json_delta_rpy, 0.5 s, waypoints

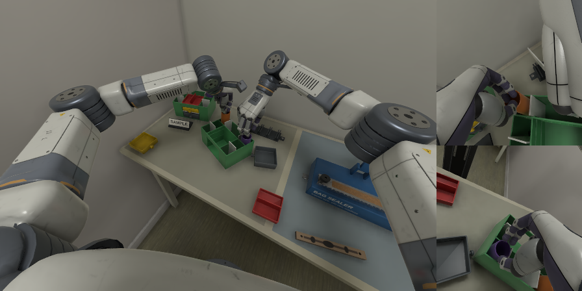R 564 4 139, 1 0 -100, -81 58 -1, 26, tips 15 26 124, 24 67 125, 6 68 125, -10 40 66, -22 39 60. L 649 119 146, 1 -1 -100, -98 19 -2, 4, tips 18 -43 120, 24 -63 125, 7 -61 125, -10 -40 66, -22 -39 59. Base. Head 14 49. Camera 121 18 536, 64 16 -75, 24 -97 0

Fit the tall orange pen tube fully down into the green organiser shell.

{"right": {"position": {"x": 3.3, "y": 0.1, "z": -2.0}, "rotation": {"roll": 0.0, "pitch": 0.2, "yaw": 0.0}, "thumb": {"thumb_x": -0.1, "thumb_y": -0.8, "thumb_z": 0.1}, "index": {"index_x": 0.0, "index_y": -0.1, "index_z": 0.0}, "middle": {"middle_x": 0.0, "middle_y": -0.2, "middle_z": -0.1}, "ring": {"ring_x": 0.0, "ring_y": 0.0, "ring_z": 0.1}, "little": {"little_x": 0.2, "little_y": 0.0, "little_z": 0.1}}, "left": {"position": {"x": 0.2, "y": 0.1, "z": 15.8}, "rotation": {"roll": 0.7, "pitch": 0.7, "yaw": -0.1}, "grip": 0.48, "thumb": {"thumb_x": -0.8, "thumb_y": 18.6, "thumb_z": 5.3}, "index": {"index_x": 2.2, "index_y": -15.2, "index_z": 1.3}, "middle": {"middle_x": -2.0, "middle_y": -19.4, "middle_z": 2.4}, "ring": {"ring_x": 0.0, "ring_y": -0.1, "ring_z": -0.7}, "little": {"little_x": 0.5, "little_y": -0.1, "little_z": 0.3}}, "base": {"forward": 0.0, "left": 0.1, "turn_left": 0.0}, "head": {"pan": -0.1, "tilt": 0.0}}
